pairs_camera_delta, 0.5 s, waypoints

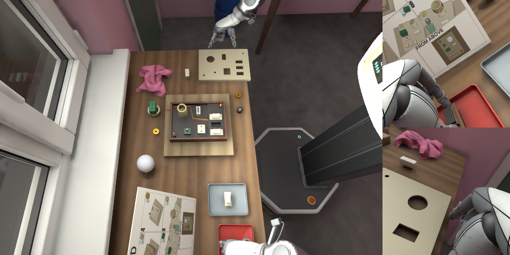R 144 -382 1068, 3 60 80, -100 -2 6, 73, tips 9 -10 133, 16 111 135, 7 47 80, -11 44 71. L 134 381 737, 3 37 93, 100 -2 -3, 15, tips 15 -29 134, 18 -72 136, 7 -48 68, -11 -46 60. Base. Camera 871, -3 -37 -93

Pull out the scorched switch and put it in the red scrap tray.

R: position x=-1 y=+0 z=+0 grip=+1 thumb thumb_x=+1 thumb_y=+0 thumb_z=+0 index index_x=+0 index_y=+1 index_z=+0 middle middle_x=+0 middle_y=+0 middle_z=+1 ring ring_x=+0 ring_y=+0 ring_z=-1 | L: position x=+0 y=+1 z=+2 rotation rx=+0.1 ry=+0.0 rz=+0.0 grip=+10 thumb thumb_x=-1 thumb_y=+9 thumb_z=+0 index index_x=-2 index_y=-9 index_z=+0 middle middle_x=+0 middle_y=+1 middle_z=+6 ring ring_x=+0 ring_y=+2 ring_z=+5 | base forward=+0 left=+0 turn_left=+0.0
